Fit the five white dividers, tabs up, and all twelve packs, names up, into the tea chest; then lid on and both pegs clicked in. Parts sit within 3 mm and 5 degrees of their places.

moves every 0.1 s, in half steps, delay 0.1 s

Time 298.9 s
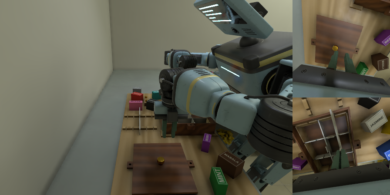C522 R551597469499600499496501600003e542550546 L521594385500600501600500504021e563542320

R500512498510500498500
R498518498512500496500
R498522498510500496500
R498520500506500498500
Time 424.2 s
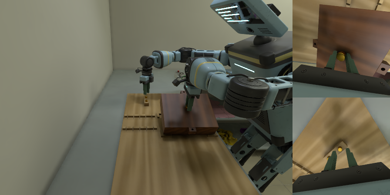C522 R501610532501600497547502588030e569549568 L552594444498599510497490599028e568545363

hold
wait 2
L502536460
L502532464
L503528470
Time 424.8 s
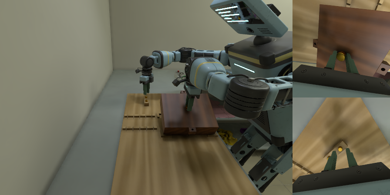C522 R501610532501600498547502588030e569549568 L552594444498599510496490599028e568545363

L503524476
L501522482
L501522486
L500524490
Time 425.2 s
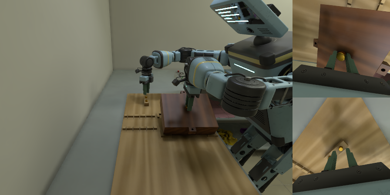C522 R501610531501600498547502588030e569549567 L552594445499600507496493600028e567544365

L502524494
L502526496
L500528496
L500528494
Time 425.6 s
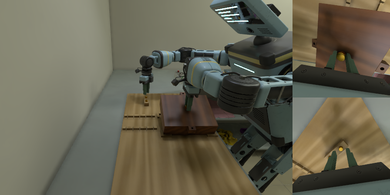C522 R501609532501600498547502588030e569549568 L552596447499600504496496600028e566545369

L500528494
L500530494492500498500
L500528492
L500526492
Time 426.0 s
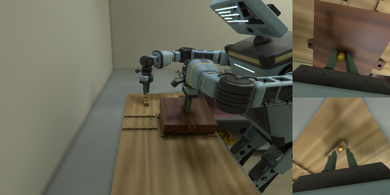C522 R501609532501600498547502588030e569549568 L552599450499600504496496600028e565546372

L500526490
L500528490
L501528488
L501526488
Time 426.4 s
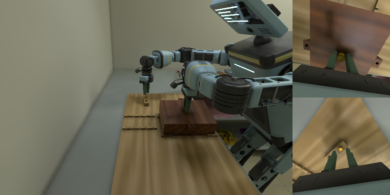C522 R501609532501600498547502588030e569549568 L552601453499600504496496600027e564548374

L501524486
L501522484
L501518480
L501516478
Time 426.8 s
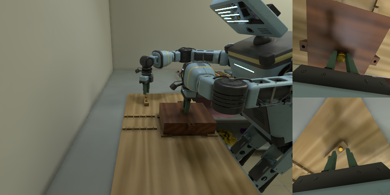C522 R501610532501600498547502588030e569549568 L552604455499600504496496600027e564549376

L501514478
L501512480
L501512484
L500510490
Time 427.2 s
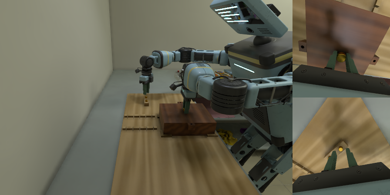C522 R501610532501600498547502588030e569549568 L552604455499600503496497600027e564549377

L500508494494498498500
L500506498
L500506502
hold
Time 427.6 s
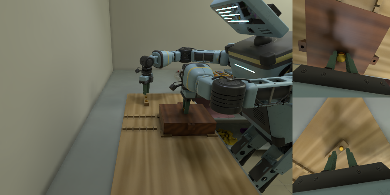C522 R501609531501600498547502588030e569549567 L552605455500600502496498600027e563550379

L500506504
hold
hold
hold
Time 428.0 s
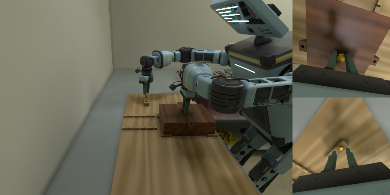C522 R501609531501600498547502588030e569549568 L551605456500600501495499600027e563549380

hold
L500504502500500500518
L500502502
R500504502 L500498502
R500508500 L500492500
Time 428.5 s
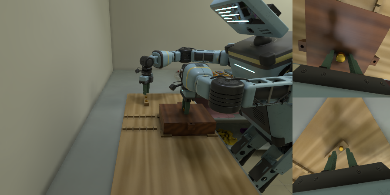C522 R501610531501600498547502588030e569549568 L551605456500600501495499600045e563550380

R500516500 L500484500
R500524500 L500478500e500480498
R500530500 L500474500
R500528500 L502474500
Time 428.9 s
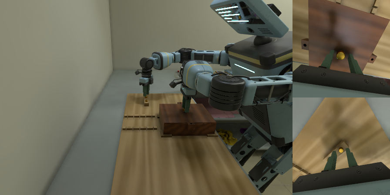C522 R501613531501600498547501588030e569550567 L551601456500600501495499600045e563547380

R500520500 L500482500
R500512500 L500488500
hold
hold
